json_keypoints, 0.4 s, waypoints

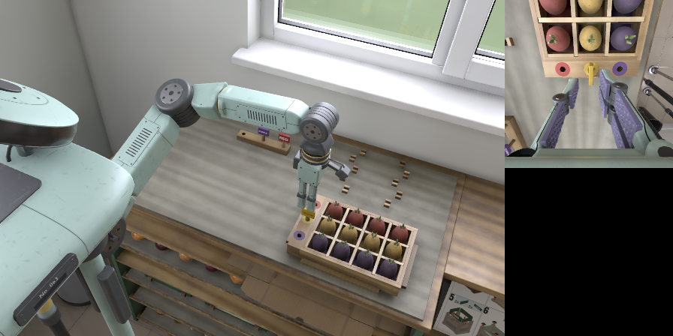R 563 -401 127, 1 0 -100, -100 1 -1, 30. Base. Camera -210 -618 1014, 64 31 -70, 44 -90 0
{"arm": {"points": [562.3, -400.4, 247.0, 588.0, -401.0, 127.1, 537.9, -400.5, 126.9]}, "base": [0.0, 0.0, 0.000]}

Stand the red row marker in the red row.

{"arm": {"points": [614.6, -363.6, 261.0, 640.2, -363.8, 141.1, 590.1, -363.5, 140.9]}}
